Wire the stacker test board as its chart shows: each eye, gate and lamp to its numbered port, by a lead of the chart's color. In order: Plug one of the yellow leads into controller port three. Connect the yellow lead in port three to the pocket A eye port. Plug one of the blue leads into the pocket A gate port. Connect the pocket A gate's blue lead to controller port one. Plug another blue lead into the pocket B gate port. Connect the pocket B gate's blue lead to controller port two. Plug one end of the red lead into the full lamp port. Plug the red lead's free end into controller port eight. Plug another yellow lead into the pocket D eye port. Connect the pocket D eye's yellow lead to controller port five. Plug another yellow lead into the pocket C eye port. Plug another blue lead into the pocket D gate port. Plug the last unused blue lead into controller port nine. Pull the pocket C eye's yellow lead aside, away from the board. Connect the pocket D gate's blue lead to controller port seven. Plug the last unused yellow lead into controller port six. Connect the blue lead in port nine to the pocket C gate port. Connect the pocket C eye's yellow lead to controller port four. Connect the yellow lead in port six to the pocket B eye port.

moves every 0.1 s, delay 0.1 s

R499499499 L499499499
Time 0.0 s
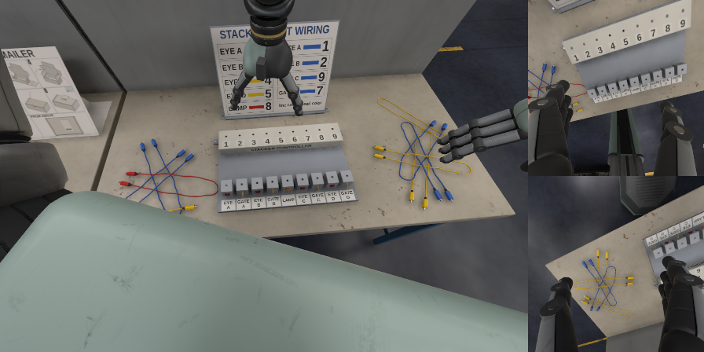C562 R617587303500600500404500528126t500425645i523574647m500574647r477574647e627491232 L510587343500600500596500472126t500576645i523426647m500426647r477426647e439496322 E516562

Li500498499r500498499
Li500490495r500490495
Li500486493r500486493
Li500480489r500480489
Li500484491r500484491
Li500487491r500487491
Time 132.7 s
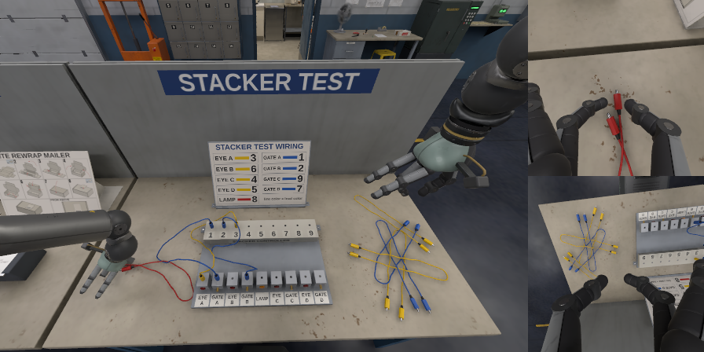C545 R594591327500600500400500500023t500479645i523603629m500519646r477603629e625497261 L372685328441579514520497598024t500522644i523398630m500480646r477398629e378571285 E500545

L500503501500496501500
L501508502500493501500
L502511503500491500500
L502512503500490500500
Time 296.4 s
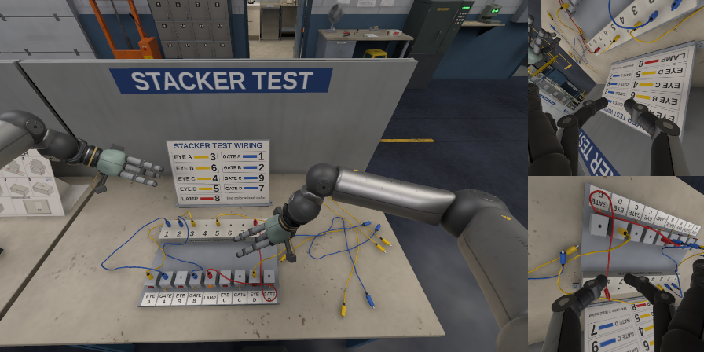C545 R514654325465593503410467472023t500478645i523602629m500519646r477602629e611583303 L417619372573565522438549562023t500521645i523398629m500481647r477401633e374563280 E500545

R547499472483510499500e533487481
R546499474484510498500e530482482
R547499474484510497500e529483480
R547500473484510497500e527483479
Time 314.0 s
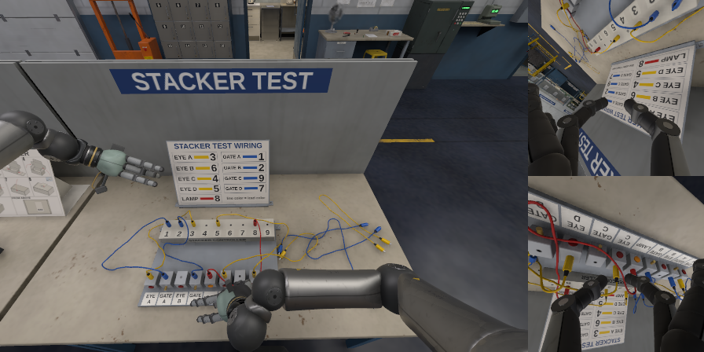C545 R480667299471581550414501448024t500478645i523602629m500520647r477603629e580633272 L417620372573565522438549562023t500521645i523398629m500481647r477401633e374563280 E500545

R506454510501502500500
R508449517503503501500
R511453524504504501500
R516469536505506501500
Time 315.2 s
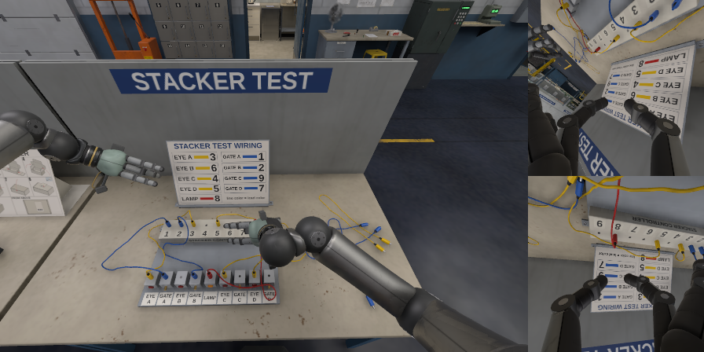C545 R504642342482569570404504472023t500478645i523602629m500519646r477603629e591627276 L417619372573565522438549562023t500521645i523398629m500481647r477401633e374563280 E500545

R524468535507506504500
R523466531506506504500
R522466528506505503500
R517472522506504503500
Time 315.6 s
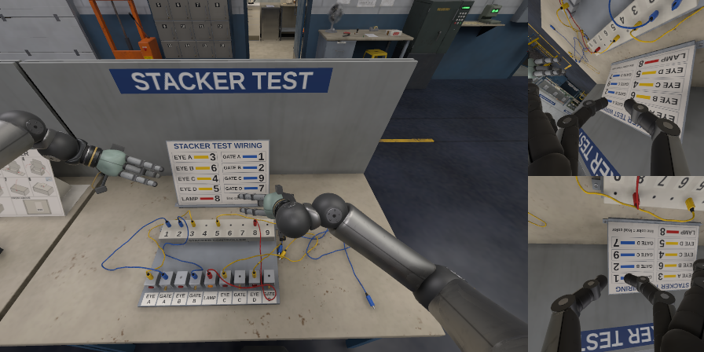C545 R514630358485561578402500481023t500478645i523602629m500519646r477603629e599620283 L417619372573565522438549562023t500521645i523398629m500481647r477401633e374563280 E500545

R513479515504503502500
R508489506502502501500
hold
hold
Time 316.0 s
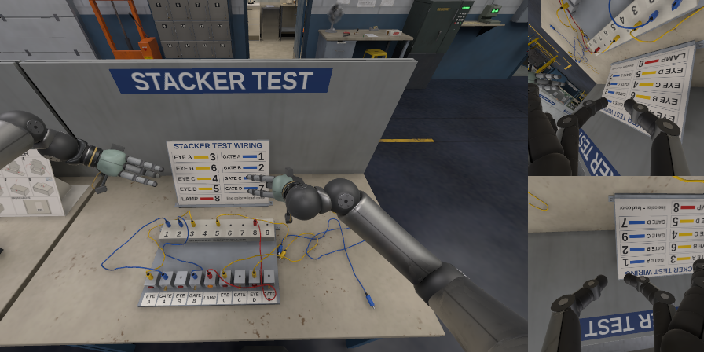C545 R519621365487556582401498485023t500478645i523602629m500519646r477603629e600618284 L417619372573565522438549562023t500521645i523398629m500481647r477401633e374563280 E500545

hold
R501499499
hold
R500500499500499500500
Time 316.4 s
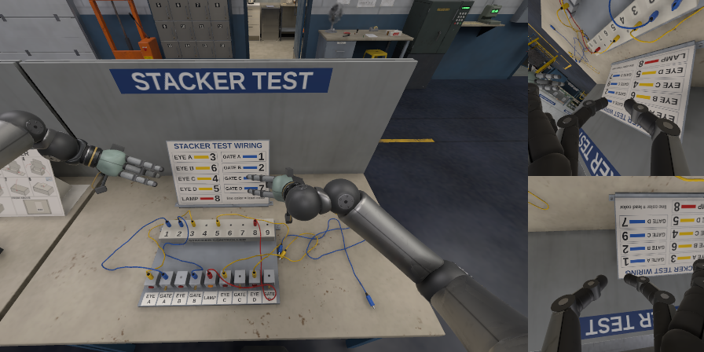C545 R519621365487556582401498485023t500478645i523602629m500519646r477603629e601617285 L417619372573565522438549562023t500521645i523398629m500481647r477401633e374563280 E500545

R492506496498496500500e497498505
R484513492496492499500
R477523487493488498500
R473531483491485498500
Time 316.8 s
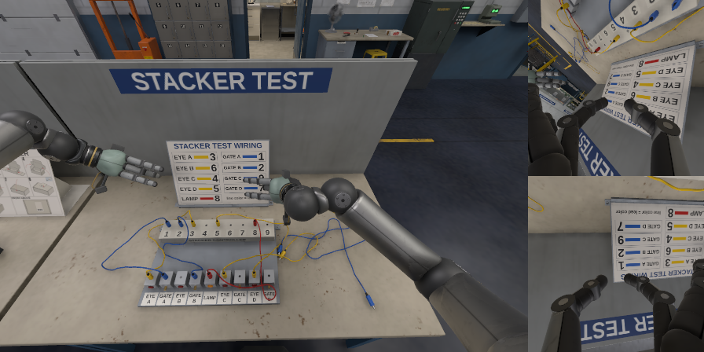C545 R514625363481559578403499477023t500478645i523602629m500519646r477603629e598618285 L417619372573565522438549562023t500521645i523398629m500481647r477401633e374563280 E500545

R475530479490484498500e486507499
R480524477489485498500e478506502
R486512476488487497500e481493519
R491502475487488497500e500461542
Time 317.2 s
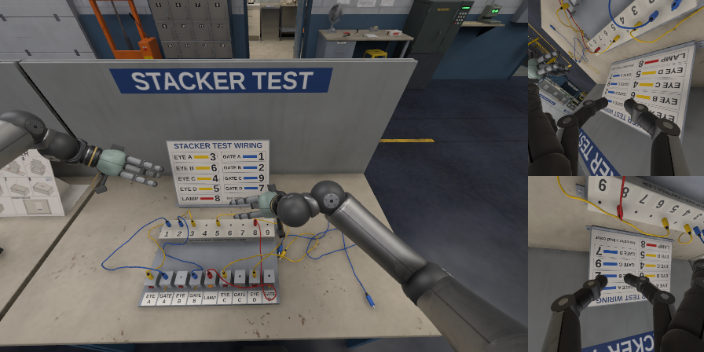C545 R503637355467571562410497456023t500478645i523602629m500519646r477603629e592619288 L417619372573565522438549562023t500521645i523398629m500481647r477401633e374563280 E500545

R499497475486489496500e518435551
R507497476485491494500e520432544
R513497474484492494500e516437532
R517496472483493494500e514445522
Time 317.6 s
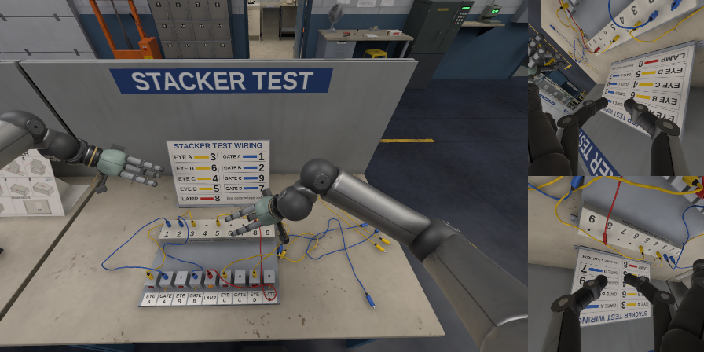C545 R502638345465583544417495444023t500478645i523602629m500519646r477603629e598599302 L417619372573565522438549562023t500521645i523398629m500481647r477401633e374563280 E500545

R523495471483494493500e514451515
R528496471483495492500e514455510
R533497473483496492500e515458505
R537497475482498492500e516459501
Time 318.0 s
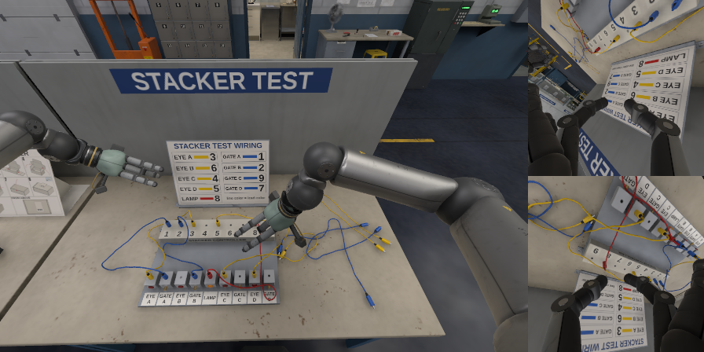C545 R512638332472594520422490439023t500478645i523602629m500519646r477603629e604577309 L417619372573565522438549562023t500521645i523398629m500481647r477401633e374563280 E500545

R540497476483500492500e516460498
R544498476483501491500e515461496
R546498476483502491500e515462495
R548498478484504491500e514462492
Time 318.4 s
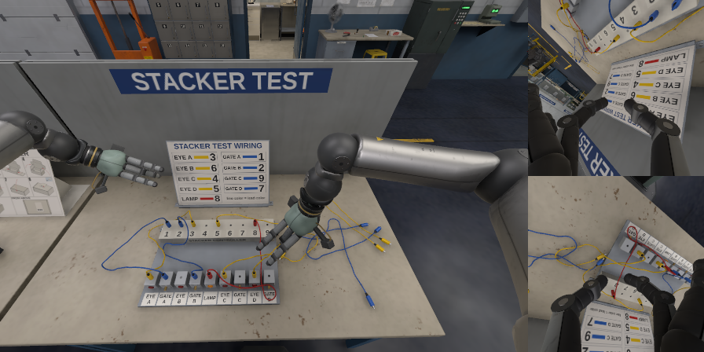C545 R530638321486599495420485442023t500478645i523602629m500519646r477603629e611561308 L417620372573565522438549562023t500521645i523398629m500481647r477401633e374563280 E500545

R550499480485505490500e512466491
R549500482485506490500e508469492
R549504482485507490500e505473493
R548508484487508490500e499476496
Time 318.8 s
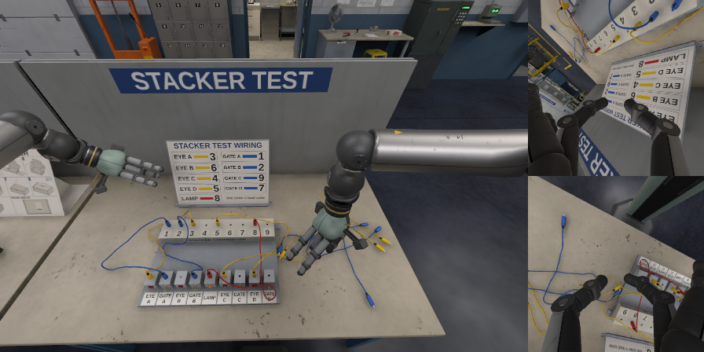C545 R554638311500595470413486453023t500478645i523602629m500519646r477603629e617542303 L417619372573565522438549562023t500521645i523398629m500481647r477401633e374562280 E500545

R543522486489508490500e497489501
R537534489491507492500e496509505
R535543490491507492500e495523508
R532546491492507493500e495529508
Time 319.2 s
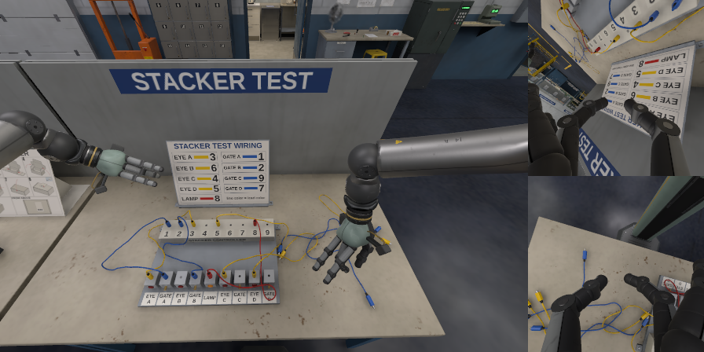C545 R572649306508589455406491466023t500478645i523602629m500519646r477603629e617545304 L417619372573565522438549562023t500521645i523398629m500481647r477401633e374563280 E500545

R531547491493508493500e494530508
R531547490494508492500e494536506
R528545491494508493500
R525544492495508493500
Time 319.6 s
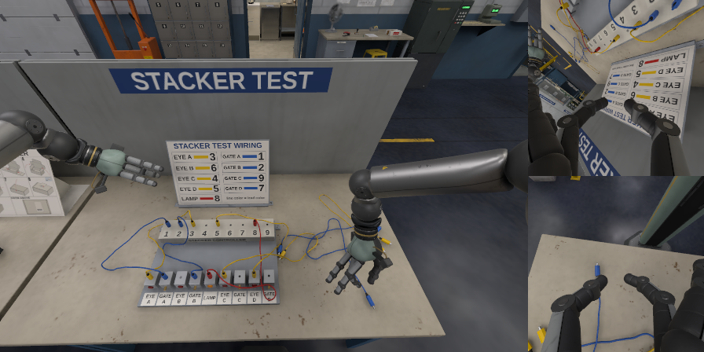C545 R584669302511582443402498479023t500478645i523602629m500519646r477603629e614559306 L417619372573565522438549562023t500521645i523398629m500481647r477401633e374563280 E500545

R518536495497505495500
R511527496499502498500
R504514498
R502505498
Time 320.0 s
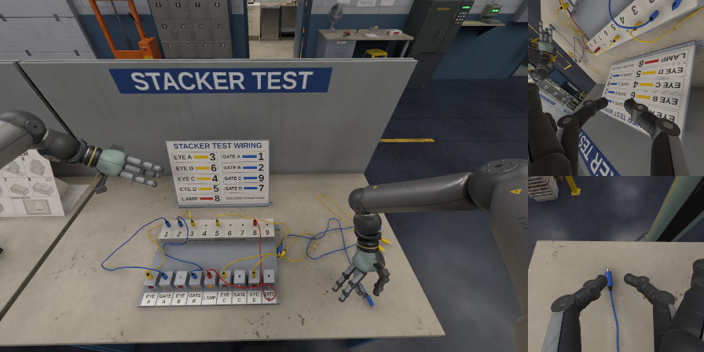C545 R591683300512578439401503485023t500478645i523602629m500519646r477603629e611569307 L417619371573565522438549562023t500521645i523398629m500481647r477401633e374562280 E500545

hold
hold
hold
hold
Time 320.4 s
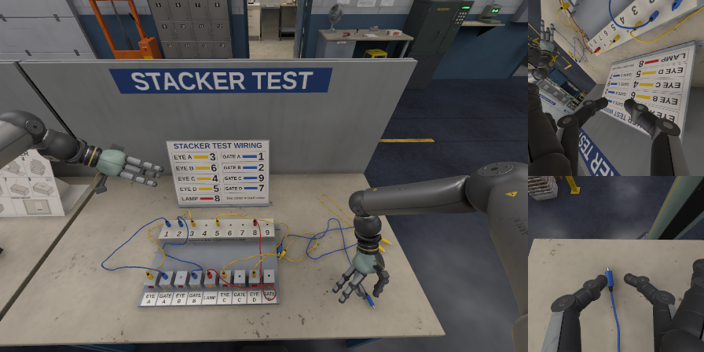C545 R591684300512579439401503485023t500478645i523602629m500519646r477603629e611569307 L417619372573565522438549562023t500521645i523398629m500481647r477401633e374563280 E500545

hold
R505508500500496500500
R509516501500492500500
R509519501500492500500
R506518501501495500500e491518501
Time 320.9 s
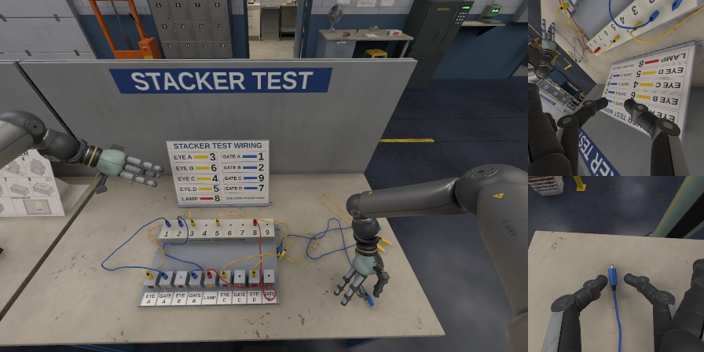C545 R593688301516578440403503478023t500478645i523602629m500519646r477603629e609571308 L417619372573565522438549562023t500521645i523398629m500481647r477401633e374563280 E500545

R504517499501497500500e493519500
R503514498
R501508499
hold
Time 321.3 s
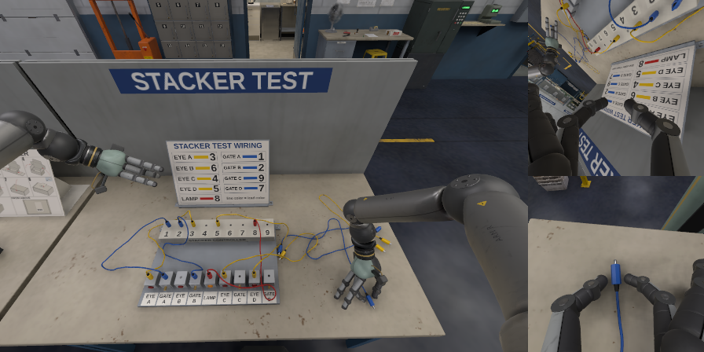C545 R595694301518578441403503474023t500478645i523602629m500519646r477603629e606577309 L417619372573565522438549562023t500521645i523398629m500481647r477401633e374563280 E500545

Rt500504499i500498502m500494499r500498502
Rt500508498i500496503m500489497r500495504
Rt500511497i500494505m500485495r500494505
Ri500494505
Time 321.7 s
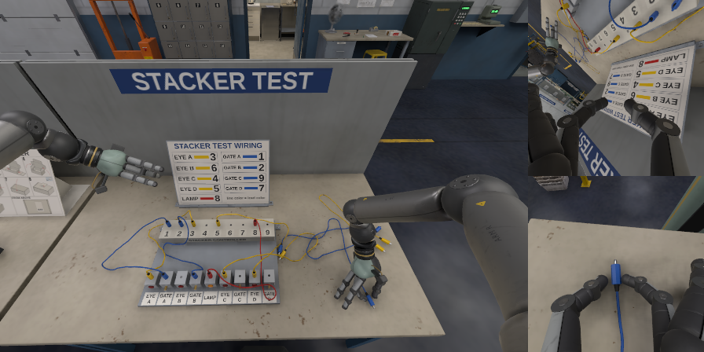C545 R595694302518579441403503474012t500481644i523599632m500511644r477603629e606577309 L417619372573565522438549562023t500521645i523398629m500481647r477401633e374563281 E500545

Rt500498501i500503498m500509503r500500499
Rt500496502i500505496m500512504r500500499
R500504499500500500500m500513504r500501500
Rt500496502m500508502r500499501
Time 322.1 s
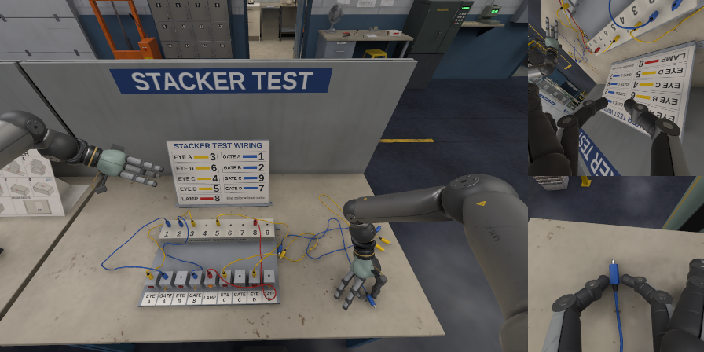C545 R595694302518579441403503474017t500481644i523601631m500515645r477603628e606577309 L417619372573565522438549562023t500521645i523398629m500481647r477401633e374563281 E500545

Rt500495502m500508502r500497503
Rm500508502r500499502
Rm500508502
Rt500494502m500508502
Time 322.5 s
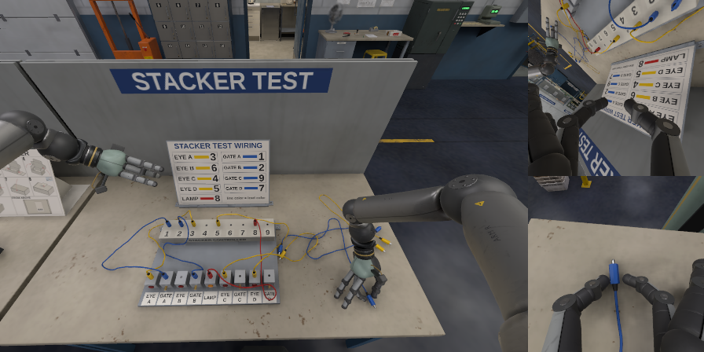C545 R595694302519578441403503474019t500481644i523602629m500518646r477603629e606577309 L417619372573565522438549562023t500521645i523398629m500481647r477401633e374563281 E500545

R501504498
Rm500508503
Rt500493503m500508503
hold
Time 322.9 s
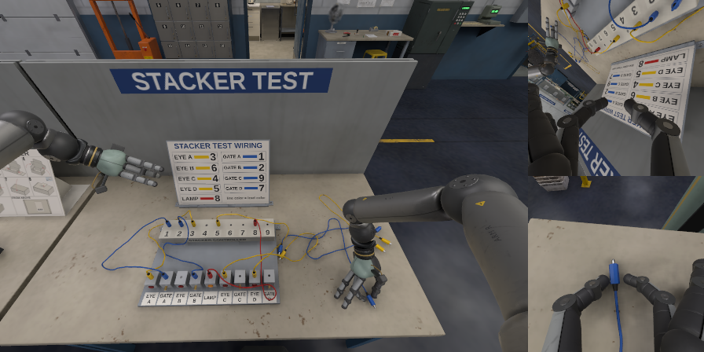C545 R595694302518578441403503474021t500480644i523602629m500519646r477603629e606577309 L417619372573565522438549562023t500521645i523398629m500481647r477401633e374563280 E500545

Rt500500501m500501501
Rt500505500m500496500
hold
Rt500505500
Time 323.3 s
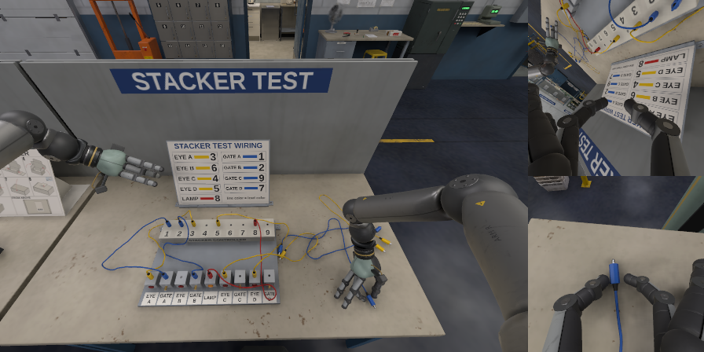C545 R595694302519578441403503474019t500481645i523602629m500518646r477603629e606577309 L417619372573565522438549562023t500521645i523398629m500481647r477401633e374563280 E500545

Rt500505500m500496500
Rt500505500m500496501
Rt500506500m500496501r500499500
Rm500495500
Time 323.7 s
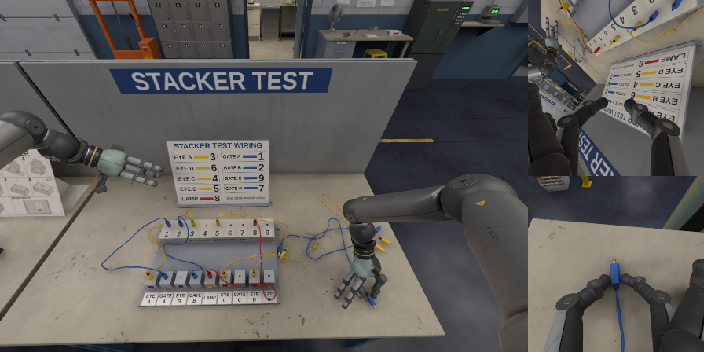C545 R595694302519578441404504474013t500483645i523602629m500514647r477603629e606577309 L417619372573565522438549562023t500521645i523398629m500481647r477401633e374563280 E500545

Rt500507499m500494500
Rt500507497i500499501m500491496r500499501
Rt500513494i500495504m500482492r500497503
Rt500518491i500494505m500475486r500495504
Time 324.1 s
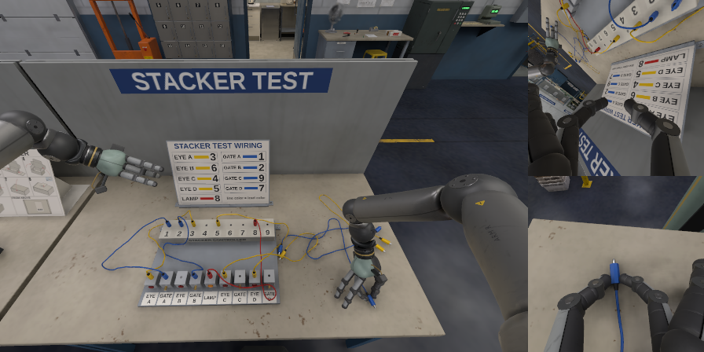C545 R595694302519578441404504474009t500484645i523601630m500511646r477603628e606577309 L417619372573565522438549562023t500521645i523398629m500481647r477401633e374563280 E500545

Ri500494505r500494505
Rt500518492i500494505m500477488
Ri500493505r500494505
Ri500493505
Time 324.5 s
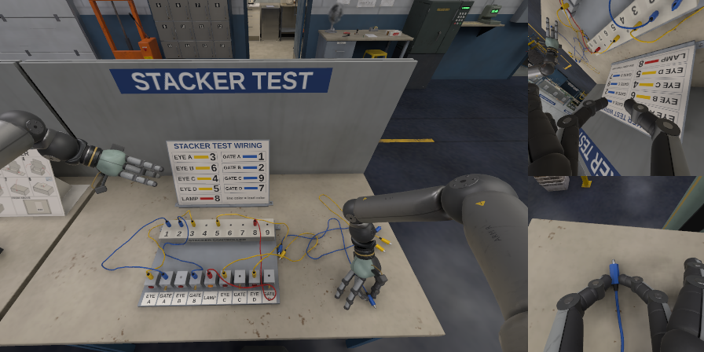C545 R595694302519578441403504474008t500485645i523595635m500511646r477602629e606577309 L417619372573565522438549562023t500521645i523398629m500481647r477401633e374563280 E500545

Ri500493504r500494505
R500501498i500493504
R500494498i500493504r500494505
R502485498i500493504r500494505
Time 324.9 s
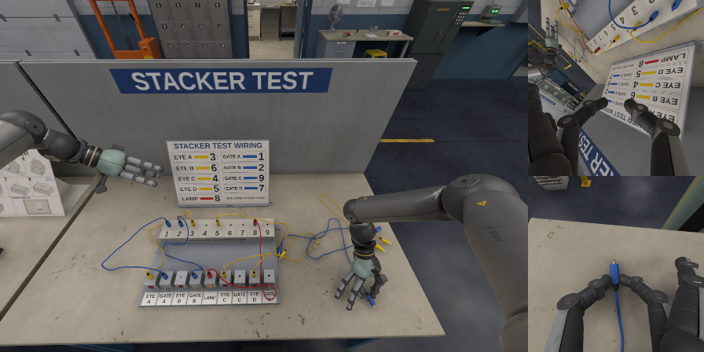C545 R595693301518579441403503474008t500485645i523586641m500511646r477598632e607576308 L417619372573565522438549562023t500521645i523398629m500481647r477401633e374563280 E500545

R506476498501501500500t500515494i500493504m500479490r500494505
R515474498502504499500t500510496i500494503m500487494r500493505
R530476497505509497500t500508497m500490496r500493504
R542480497507512496500r500493504
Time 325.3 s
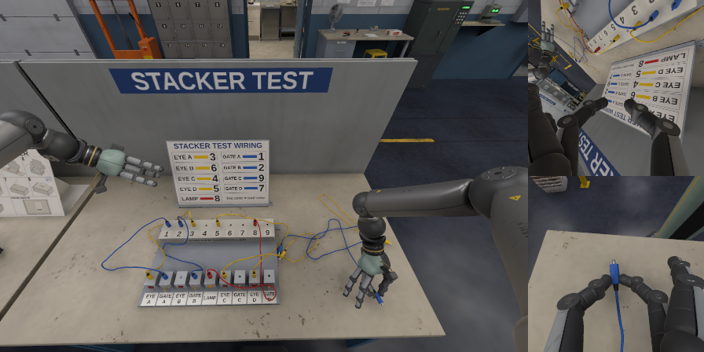C545 R602683301516581443402506481009t500485645i523579645m500512646r477591638e617568303 L417619371573565522438549562023t500521645i523398629m500481647r477401633e374562280 E500545

R548484497508514496500r500493504
R550487496508515495500r500494504e533484471
R549487496508516495500r500494503e530484468
R548487497509515495500r500494503e529489466
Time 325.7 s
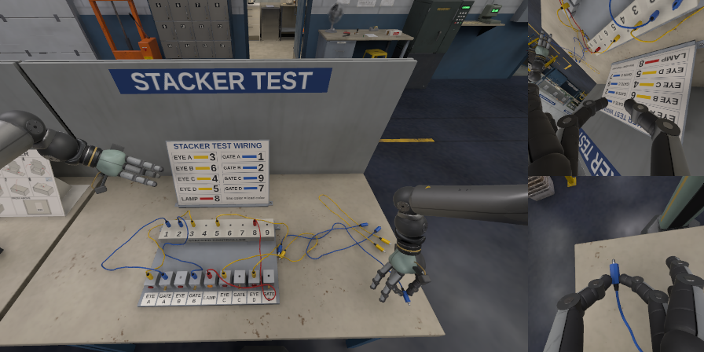C545 R619678300511586449401513501009t500485645i523578645m500512646r477584642e629562293 L416619372573565522438549562023t500521645i523398629m500481647r477401633e373563280 E500545

R549487496509515494500r500494503e528496461
R549487496509515495500e524495463
R548488496509515495500e519494466
R543489497508513495500
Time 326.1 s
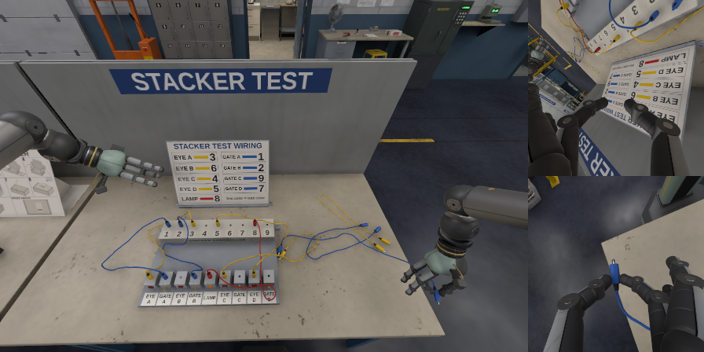C545 R640673300506591460405518526009t500485645i523578645m500512646r477578645e642558276 L416619372573565522438549562023t500521645i523398629m500481647r477401633e373562280 E500545

R537489497506511496500
R532491498506510496500
R529492498506510496500
R530492497505510496500
